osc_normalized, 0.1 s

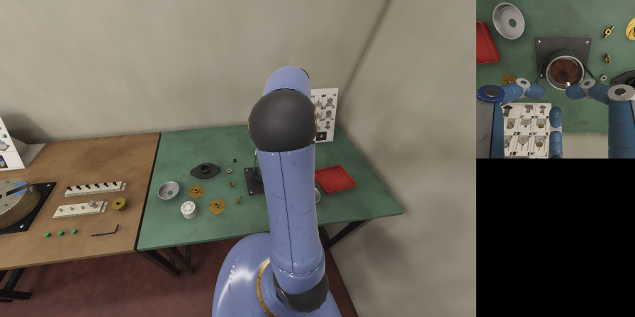R 495 -100 1119, 0 0 -100, 50 86 0, 31, tips 0 -24 133, 20 12 133, -20 11 133. Base. Head -9 49. Camera 17 139 1617, 65 -10 -75, -15 -99 0

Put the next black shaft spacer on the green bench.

[0.026, 0.036, -0.098, 0.000, 0.000, 0.000, 0.57, 0.000, 0.000, 0.000, 0.000, 0.000, 0.000, 0.000, 0.000, 0.000, 0.000, 0.000, 0.000, 0.000, 0.000]
